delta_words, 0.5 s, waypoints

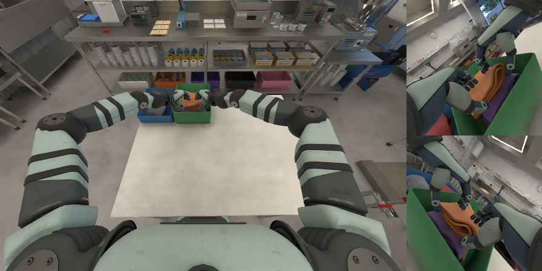R -23 503 546, -37 90 21, -34 -34 88, 44, tips 12 11 105, 18 67 106, 3 68 105, -11 68 102. L -90 504 544, 36 91 20, -34 33 -88, 45, tips 12 -11 105, 18 -68 105, 3 -68 105, -10 -68 102. Base. Head 0 56. Camera 1409, 0 83 56, 100 0 0

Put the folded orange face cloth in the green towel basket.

R right 1 up 7 near 5 tipnear 2 open 1t500499500i500500500m500500500r500500500 L left 1 up 7 near 6 tipnear 2 open 1t500501500i500500500m500500500r500499500 B500500500
